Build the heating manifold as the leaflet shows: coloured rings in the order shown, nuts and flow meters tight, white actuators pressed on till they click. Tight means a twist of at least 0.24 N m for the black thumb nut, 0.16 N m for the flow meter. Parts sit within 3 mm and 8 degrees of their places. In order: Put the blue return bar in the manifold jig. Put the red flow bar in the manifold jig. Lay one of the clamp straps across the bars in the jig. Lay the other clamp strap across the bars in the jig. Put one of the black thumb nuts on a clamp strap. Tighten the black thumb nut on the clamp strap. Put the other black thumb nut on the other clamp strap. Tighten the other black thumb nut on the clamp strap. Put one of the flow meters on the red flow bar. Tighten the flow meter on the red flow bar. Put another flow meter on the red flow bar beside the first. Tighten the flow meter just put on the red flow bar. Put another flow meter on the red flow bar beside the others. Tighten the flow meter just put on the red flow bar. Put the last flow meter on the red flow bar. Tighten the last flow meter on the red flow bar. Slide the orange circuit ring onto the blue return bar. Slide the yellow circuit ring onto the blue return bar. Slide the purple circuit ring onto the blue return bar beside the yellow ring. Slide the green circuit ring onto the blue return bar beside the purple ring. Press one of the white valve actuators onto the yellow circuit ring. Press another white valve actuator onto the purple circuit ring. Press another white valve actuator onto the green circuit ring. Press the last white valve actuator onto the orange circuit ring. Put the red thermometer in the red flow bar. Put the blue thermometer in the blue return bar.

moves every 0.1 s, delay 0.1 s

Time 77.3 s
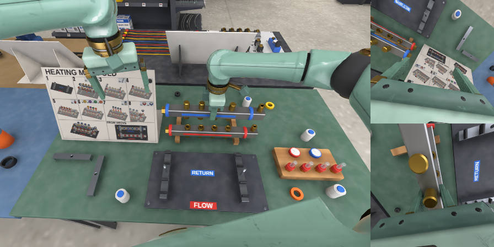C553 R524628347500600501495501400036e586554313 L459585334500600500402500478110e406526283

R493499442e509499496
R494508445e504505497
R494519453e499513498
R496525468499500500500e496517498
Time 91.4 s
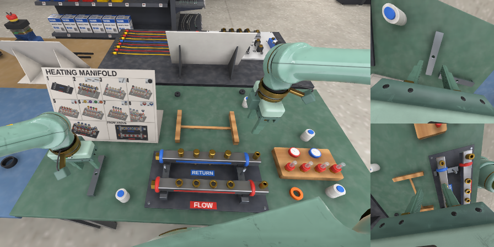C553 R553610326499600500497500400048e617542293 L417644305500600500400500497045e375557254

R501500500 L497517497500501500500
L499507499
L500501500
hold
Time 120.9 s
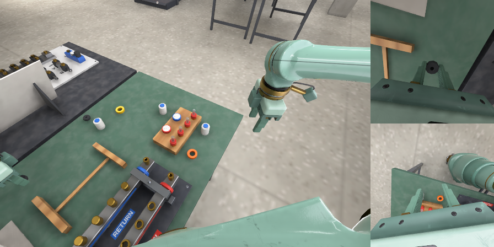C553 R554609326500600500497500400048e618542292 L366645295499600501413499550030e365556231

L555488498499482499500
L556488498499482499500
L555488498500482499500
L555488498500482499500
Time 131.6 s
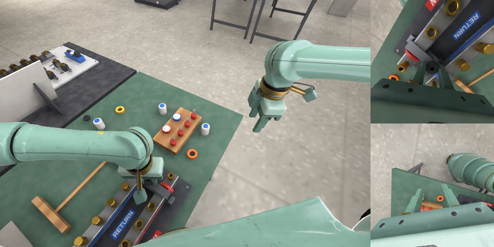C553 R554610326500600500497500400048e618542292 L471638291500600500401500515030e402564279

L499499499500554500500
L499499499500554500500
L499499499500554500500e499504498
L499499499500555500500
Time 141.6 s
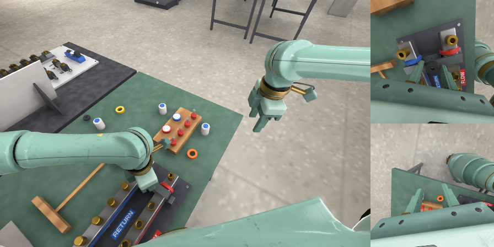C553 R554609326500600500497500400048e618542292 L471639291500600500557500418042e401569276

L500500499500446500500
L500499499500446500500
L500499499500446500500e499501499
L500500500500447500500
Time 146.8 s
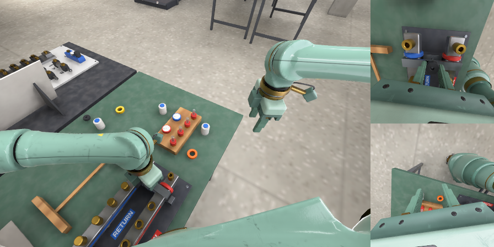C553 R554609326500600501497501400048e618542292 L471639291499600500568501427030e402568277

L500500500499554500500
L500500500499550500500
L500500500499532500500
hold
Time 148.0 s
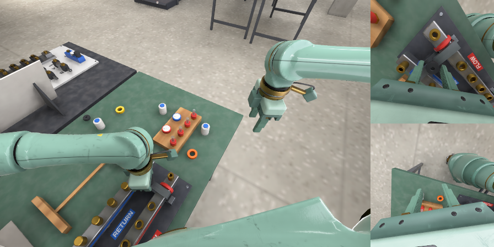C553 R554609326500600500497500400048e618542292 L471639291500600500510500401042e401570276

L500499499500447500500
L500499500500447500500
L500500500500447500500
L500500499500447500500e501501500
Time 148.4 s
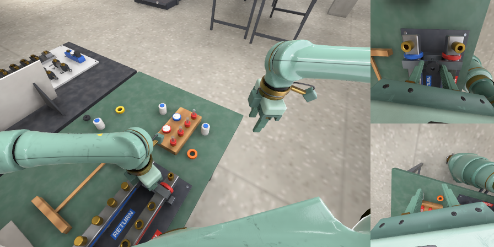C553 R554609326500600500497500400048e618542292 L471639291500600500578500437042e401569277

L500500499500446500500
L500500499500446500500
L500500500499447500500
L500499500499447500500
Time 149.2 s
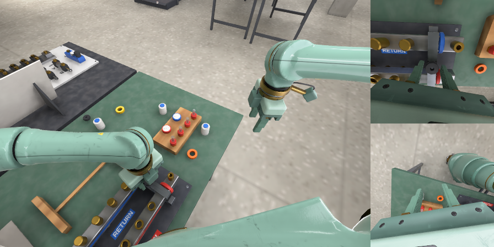C553 R554609326500600500497500400048e618542292 L471639291500600500561500579042e402567278

L500500499500447500500
L500500500500447500500e499501499
L500499500500447500500
L500499499500446500500
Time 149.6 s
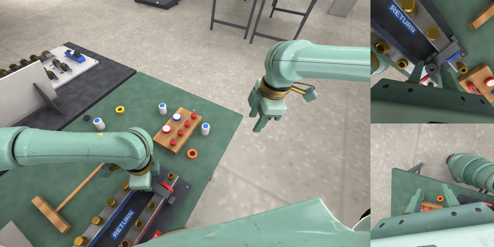C553 R554609326500600500497500400048e618542292 L471639291500600500487500599042e401567278

L500500499500446500500
L500500500499446500500
L500499500499450500500
L500499500500469500500
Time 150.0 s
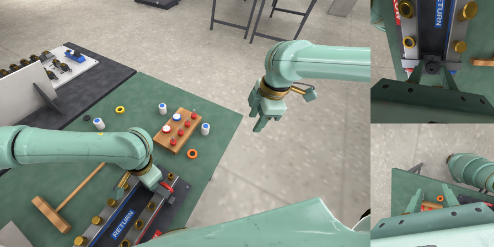C553 R554610326500600500497500400048e618542292 L471639291500600500420500560042e402566278

L500500499500489500460
L500500499500500500460
L500500500500507500469
L500500500500525500500
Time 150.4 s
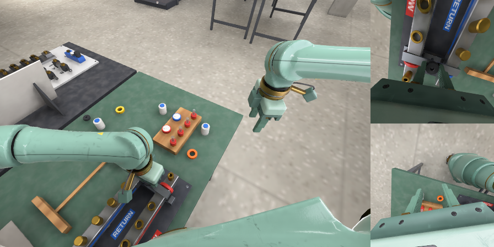C553 R554610326500600500497500400048e618542292 L471639291500600500411501546030e402565278

L500500500500543500500
L500500500500552500500
L500500500500554500500e499504498
L500500500500554500500
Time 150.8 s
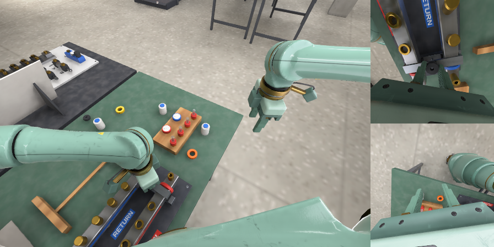C553 R554610326500600500497500400048e618542292 L471639291500600499455501589030e402566278

L500500500500554500500
L500500500500553500500
L500500500500553499500
L500500500500554499500
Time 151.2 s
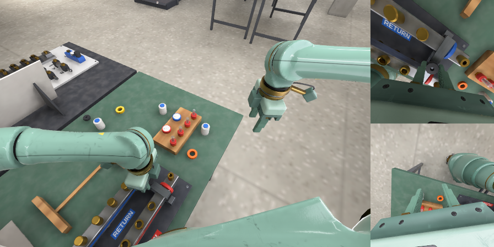C553 R554610326500600501497500400048e618542292 L471639291500600499532501595030e402567278

L500500500500554499500
L500500500500553499500
L500500500500554499500
L500500500500554499500e498506496
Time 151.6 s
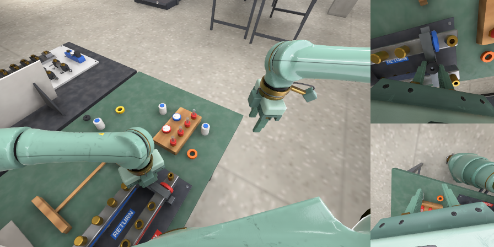C553 R554610326500600500497500400048e618542292 L471639291499600500590501543030e402567278

L499500499500554499500
L499500499500554499500
L499500499500555499500
L499500499499554499500
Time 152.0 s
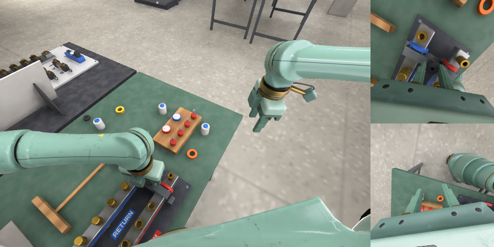C553 R554610326500600500497500400048e617542292 L471639291499600500594501465030e401569277

L499500499499554499500
L499500499499555499500
L499500500499553500500
L499500500500535500500
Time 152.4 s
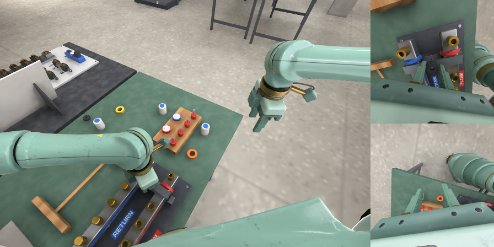C553 R554610326500600500497500400048e618542292 L471639291500600500543500410032e401569276

L500500500
hold
hold
L500500500500514500500
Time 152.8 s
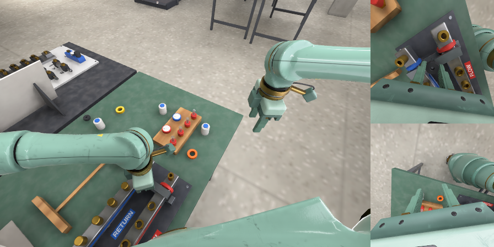C553 R554610326500600500497500400048e618542292 L471639291500600500524500403030e401569276

L500500500500526500500e500504498
L500500500500520500500
hold
hold
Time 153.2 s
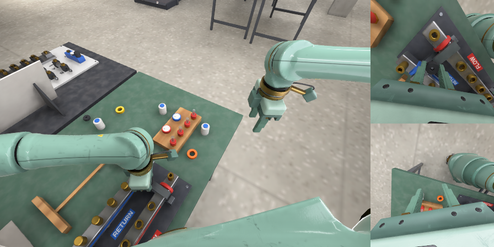C553 R554610327500600501497501400048e617542292 L471639291500600500501500400030e401570276

hold
L499500500500502500514
L499500500500502500512
hold
hold
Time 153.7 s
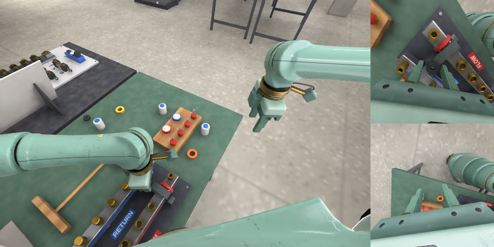C553 R554610326500600500497500400048e618542292 L471639291500600500499500400042e401570276

hold
hold
hold
L500489499500499500500
L497478499500497500500
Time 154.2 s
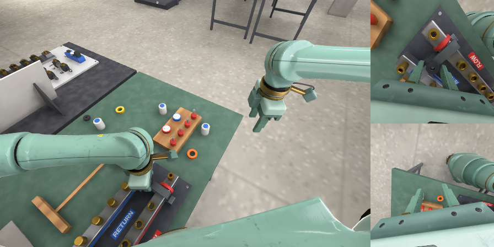C553 R554610326500600500497500400048e618542292 L471639291500600500499500400042e401570276

L484473498500491500500
L469475495500485500500
L456485493500482500500
L448495491500481500500
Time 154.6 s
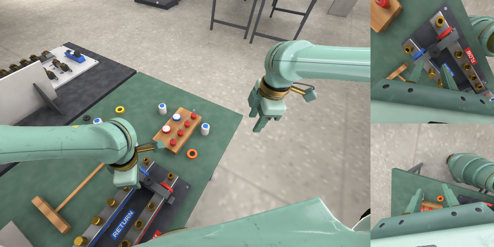C553 R554610326500600500497500400048e617542292 L462628290500600500515500401042e394562274

L444500491500481501500
L444501491499481501500
L445501491499481500500
L445501491500481500500
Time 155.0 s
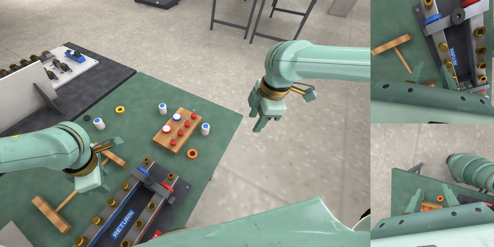C553 R554610326500600500497500400048e618542292 L438628286500600500542500409042e377558257

L445501490500481501500
L446501490500482501500
L453501492500485501500
L463500494500489501500
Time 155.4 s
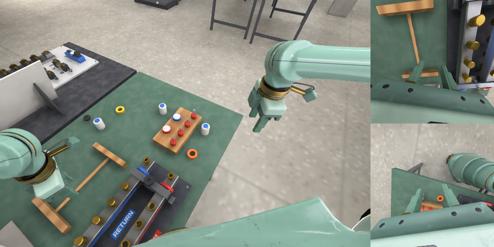C553 R554610326500600500497500400048e618542292 L415629283500600500565500424042e366554236

L480500497499494500500
L494500499
hold
L500500500500500501500
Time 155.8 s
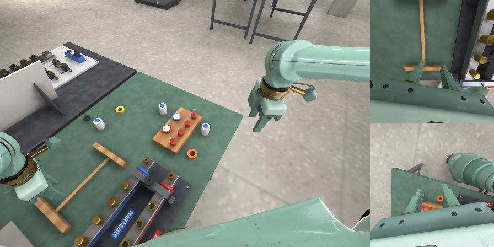C553 R554610326500600500497500400048e618542292 L408629282501600499571499429042e364552228

hold
hold
B500500499
B502498498
B506495495
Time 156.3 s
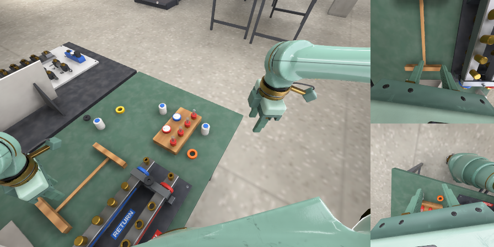C553 R554610326500600500497500400048e618542292 L408629282500600499571500429042e364552228

B511492491
B515489487
B518486485
B522484482
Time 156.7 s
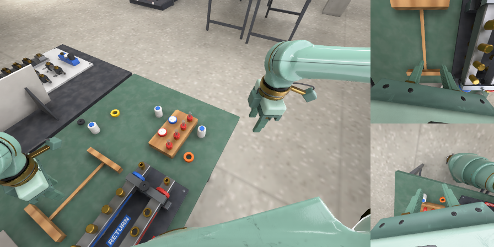C553 R554610327500600501497501400048e618542292 L408629282500600500571500429042e364552229

B525481479
B527479477
B529477476
L501499500 B530477474
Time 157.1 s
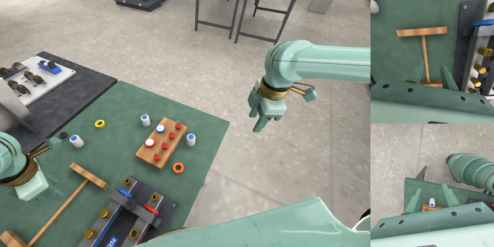C553 R554610327500600501497501400048e618542292 L408629282500600500571500429042e364552229

B530476474
B530476474
B529477475
B528478476
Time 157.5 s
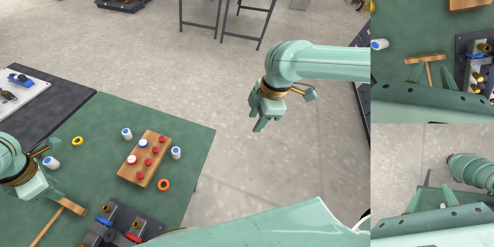C553 R554610326500600500497500400048e618542292 L408629282500600499571500429042e364552228

B526480478
B524482480
B521484483
B517487486
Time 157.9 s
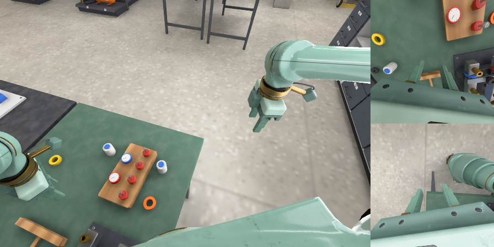C553 R554610326500600500497500400048e618542292 L408629282500600499571500429042e364552228

B513491490
B508494493
hold
hold
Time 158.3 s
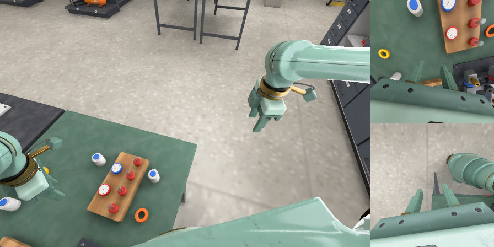C553 R554610326500600500497500400048e618542292 L408629282500600499571500429042e364552228

hold
hold
hold
hold
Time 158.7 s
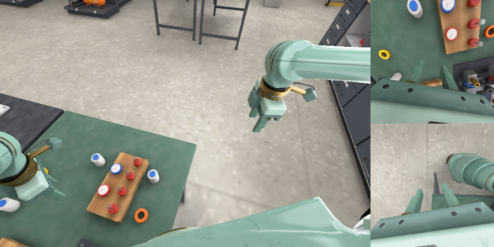C553 R554610327500600501497501400048e618542292 L408629282500600500571500429042e364552229

hold
L485502499500493500510
L470505500500487500500
L463506500500483500500
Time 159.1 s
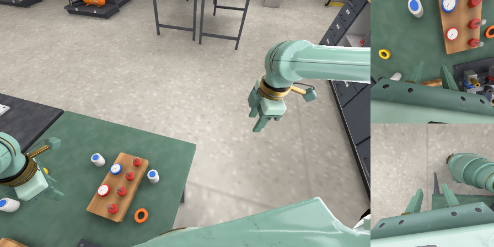C553 R554610326500600500497500400048e618542292 L406629282500600499573500432047e363552227

L462506500500483500500
L461505500501483500500
L461505500501482500500
L461506500500482501500
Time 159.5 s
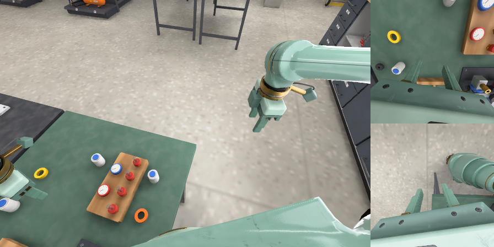C553 R554610326500600500497500400048e618542292 L390632282501600500588499452052e363550220

L461506500500482501500
L461506500500482501500
L460506500500482500500
L461506501501483500500
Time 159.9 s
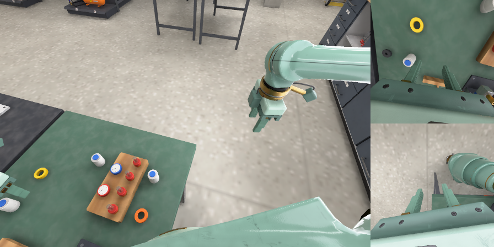C553 R554610326500600500497500400048e618542292 L373635283500600499598500478052e362550217

L462506501501483501500
L461506500500482501500
L461506500500482501500
L461506500500483501500
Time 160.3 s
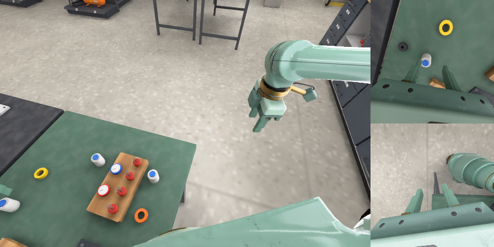C553 R554610326500600501497501400048e618542292 L356638283501600500600499504052e363550218

L461506500500483501500
L463510500501482501500e502505515
L467514500501482501500
L476518501500485501500
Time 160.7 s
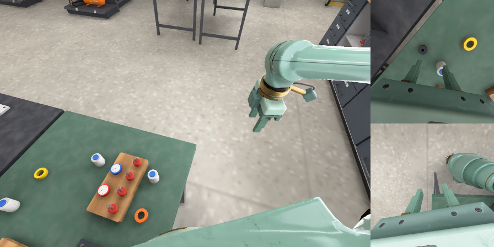C553 R554610326500600501497501400048e618542292 L340641283501600500595499530052e363553223

L488521500500489501500
L495516500500494501500
L498508499
L500502500
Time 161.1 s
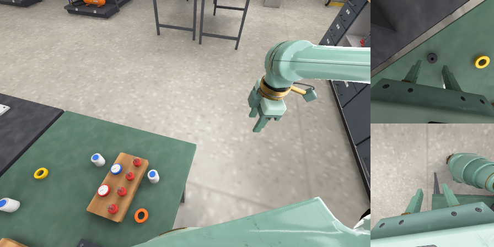C553 R554610326500600500497500400048e618542292 L333649284500600500589500546052e365558230

hold
hold
hold
hold
L499511502
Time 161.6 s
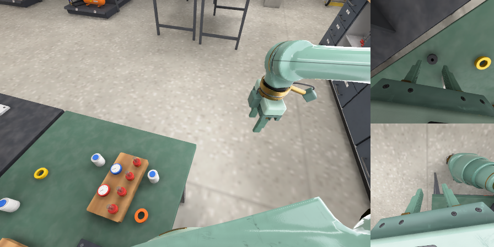C553 R554610326500600500497500400048e618542292 L332650284500600500589500546052e365558230

L498521504500499500500
L498522504
L499516501
L500510499
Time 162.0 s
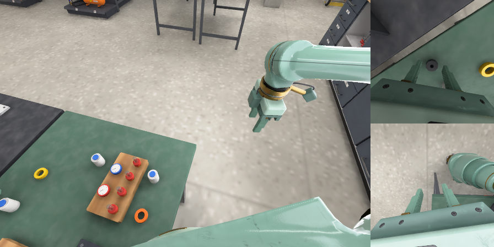C553 R554610326500600500497500400048e618542292 L332657285500600500588500547052e368563235

L500504499501500500460
L500501500500500500460
L500499500500500500460
L501499500500500500490
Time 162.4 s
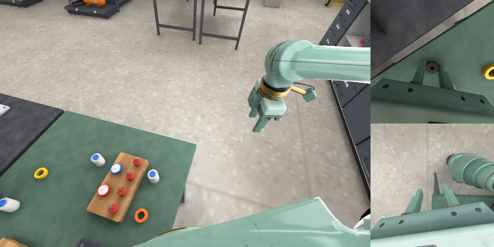C553 R554610327500600501497501400048e618542292 L332659285500600500588500547031e369565236

L500499499500500500490
L500500500500500500490
hold
hold
